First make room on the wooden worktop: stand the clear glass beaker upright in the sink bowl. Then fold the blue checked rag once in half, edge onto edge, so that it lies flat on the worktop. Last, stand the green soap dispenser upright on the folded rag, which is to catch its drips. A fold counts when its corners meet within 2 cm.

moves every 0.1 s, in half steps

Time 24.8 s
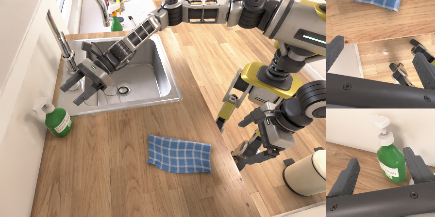C553 R428607338435526428426501567070e510580431 L564616307475597503512500599110e647544296

R486492508496494508500
hold
hold
hold
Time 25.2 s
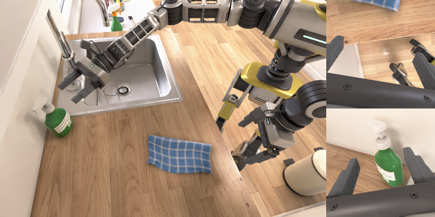C553 R427606339436524427425500566070e510579431 L564615307475597503512500599110e647544296

hold
hold
R500500498
hold
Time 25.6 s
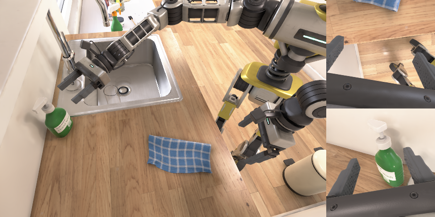C553 R427606339436524427425500566070e510579431 L564615307475597503512500599110e647544296

R500500498
hold
hold
R498500496500504500490
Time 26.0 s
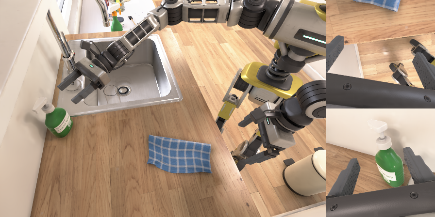C553 R427606338436524427425500566068e510579431 L564615307475597503512500599110e647544296

R494502490500508500500
R486506482500514500500
R478506476500520500500
R476508476500522500500
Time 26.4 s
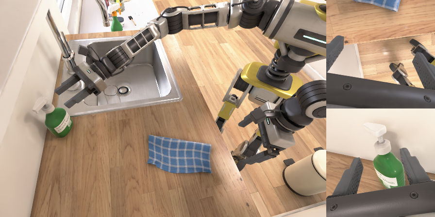C553 R424607334428524435433500575060e510586425 L564615307475597503512500599110e647544296

R476508478500518500500
R474510479
R472510477
R471510475
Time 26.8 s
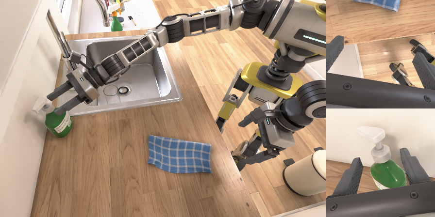C553 R418609329424524440438500578060e511589414 L564615307475597503512500599110e647544296

R473512475
R478514476502500498500
R480504484500500500500
R484492496
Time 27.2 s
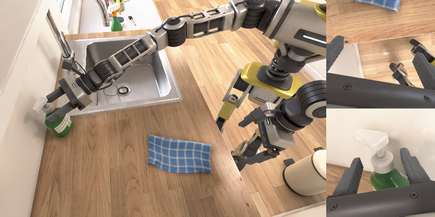C553 R413611325424524440438500578060e512584401 L564615307475597503512500599110e647544296

R494494502500502502500
hold
R500504500500500500460
R500500500500500500460
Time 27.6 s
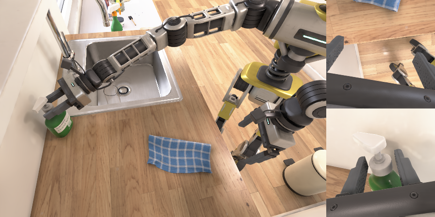C553 R412611325424524440438500579030e512584400 L564615307475597503512500599110e647544296

R502500498500500500460
R502500500500500500490
R502500498500500498490
R506496498500500498490
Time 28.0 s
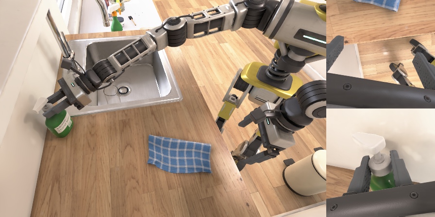C553 R413611325424525440438500579030e512584400 L564615307475597503512500599110e647544296

R510486498
R514470498
R520458498
R520462498
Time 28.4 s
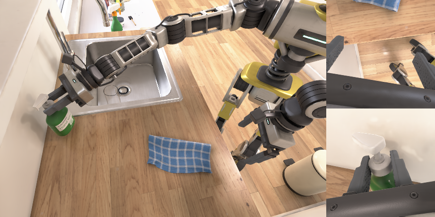C553 R416605324424525440438500579030e511585406 L564615307475597503512500599110e647544296

R512474500
R504488498
R502494498
hold
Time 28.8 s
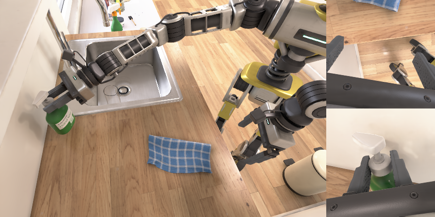C553 R417602324424525440438500579030e510585408 L564616307475597503512500599110e647544296

hold
R500500500500500502500
hold
R506498498500498500500
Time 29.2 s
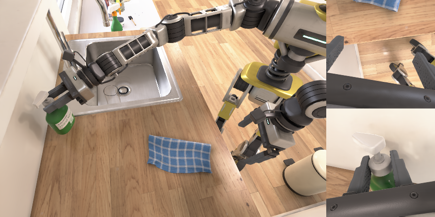C553 R417603324424524440438500578030e511585408 L564616307475597503512500599110e647544296

R516498496500494500500
R534496491500484500500
R554496487500476500500
R572496483500468500500
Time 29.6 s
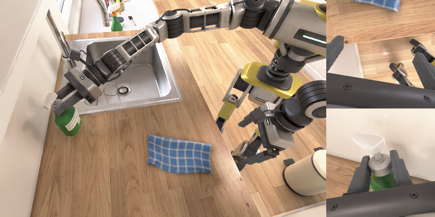C553 R426602322433525430428500569030e510584414 L564615307475597503512500599110e647544296

R584498476500464500500
R576498480498468502500
R554498487500476500500
R536498493500484500500
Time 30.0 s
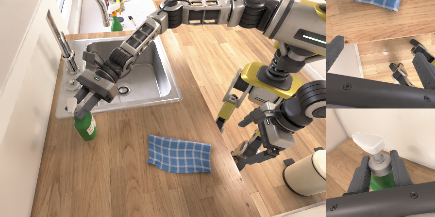C553 R440602318449524418415500553030e509578422 L564616307475597503512500599110e647544296

R530496495500486500500e502482512
R532502493500486500500e500504510 Le500502498
R532496491500486500500e502520510
R552498487500476500500e506534516
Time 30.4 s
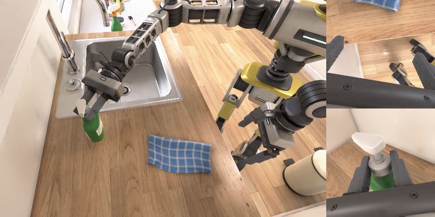C553 R447602316458525413410500544030e509578424 L564615307475597503512500599110e647544296

R574496485500468500500
R588496482498462502500
R590494480498460502500
R590494480500460502500
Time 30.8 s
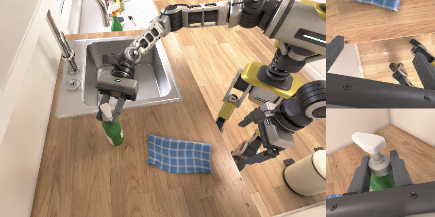C553 R466602313483524404401500517030e511585428 L564616307475597503512500599110e647544296

R590494480500462500500
R592496482498462500500
R590498484498462500500
R588496484500462500500
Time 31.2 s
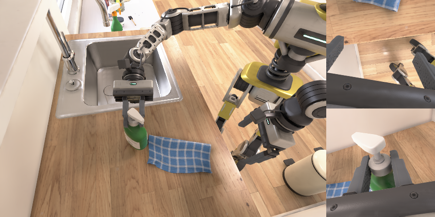C553 R485601309511524404401500489030e511589427 L564616307475597503512500599110e647544296

R590496484500462500500
R590496486500462500500
R590498486500462500500
R588496488500462500500
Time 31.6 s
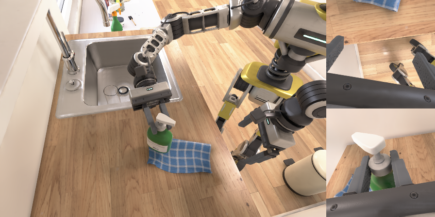C553 R505601306538524411408500461030e512591422 L564615307475597503512500599110e647544296

R588496488500462500500
R578498490500464500500
R566506493500470500500
R544520495500480500500
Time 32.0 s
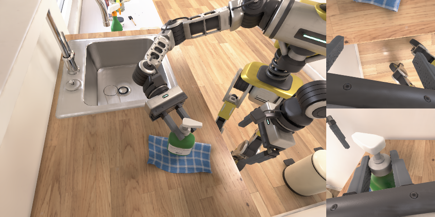C553 R521602304559524423420500440030e512594415 L564616307475597503512500599110e647544296

R522536498e504512490
R508538498e502508498
R500530500
R500522500
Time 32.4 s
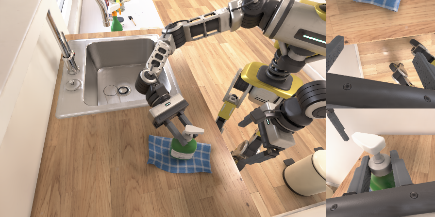C553 R522609303560524424421500438030e513596413 L564615307475597503512500599110e647544296

R500520500
R500512500
hold
hold
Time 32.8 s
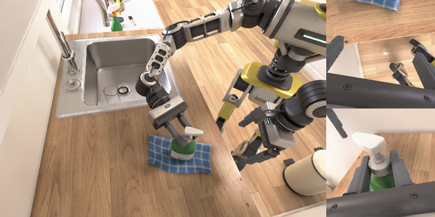C553 R523610303560524424421500438030e513597413 L564615307474597503512500599110e647544296

R500506500500500500540
hold
hold
hold
hold
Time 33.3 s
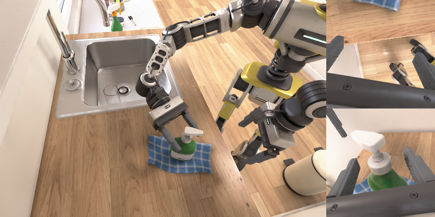C553 R522611303560524424421500438070e514597413 L564615307475597503512500599110e647544296

R494498506
R488498516
R477498530
R465496545500500500540
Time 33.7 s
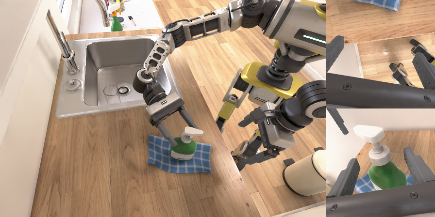C553 R519611308560524424421500438070e513597416 L564615307475597503512500599110e647544296

R459486551
R459478551
R465464545
R473450535
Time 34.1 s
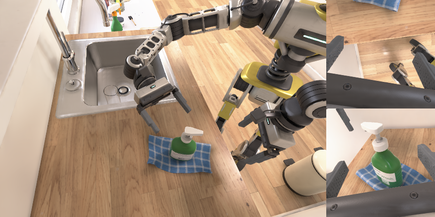C553 R511605318560524424421500438110e512593423 L564615307475597503512500599110e647544296

R482452522
R490468514
R494484506
hold
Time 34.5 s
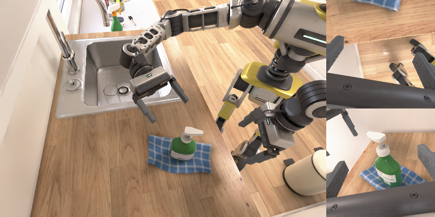C553 R508598321560524424421500438110e511590426 L564615307475597503512500599110e647544296

hold
hold
hold
hold
hold
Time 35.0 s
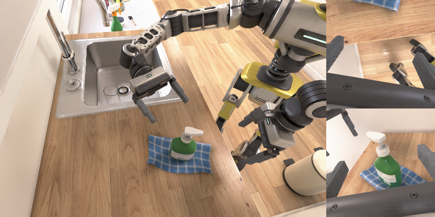C553 R509599321560524424421500438110e511590426 L564615307475597503512500599110e647544296

hold
hold
hold
hold
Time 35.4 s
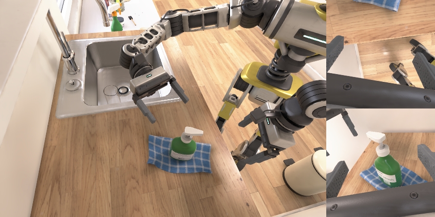C553 R509599321560524424421500438110e511590426 L564615307475597503512500599110e647544296

hold
hold
hold
hold
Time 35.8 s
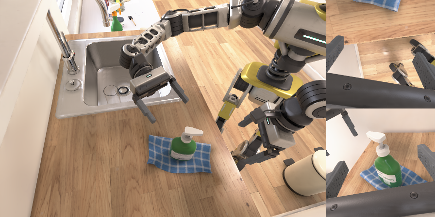C553 R509599321560524424421500438110e511590426 L564615307475597503512500599110e647544296

done
